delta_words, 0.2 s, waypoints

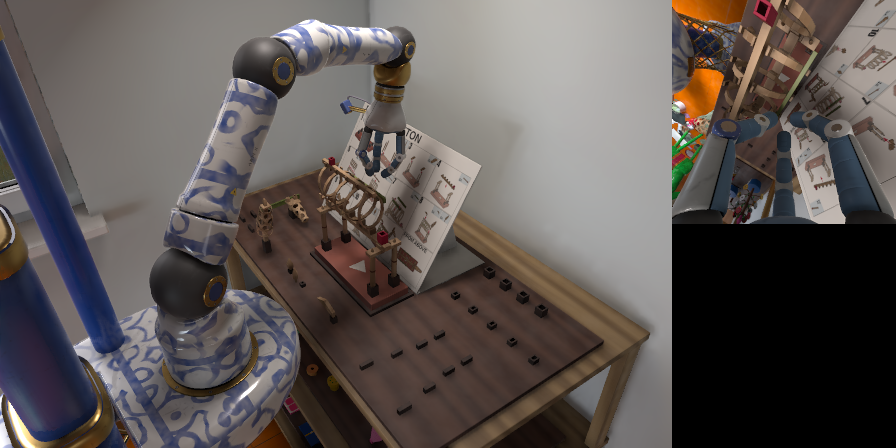R 54 561 1003, -17 98 -14, 83 22 52, 18, tips 0 -17 147, 14 8 147, -15 9 147. Base. Camera 833, -3 57 82, 100 6 0

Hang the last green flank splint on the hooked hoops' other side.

R left 8 up 34 near 3 tipaway 1 ccw 6 tipleft 1 open 1t500499500i501500500m500500500 B500500500
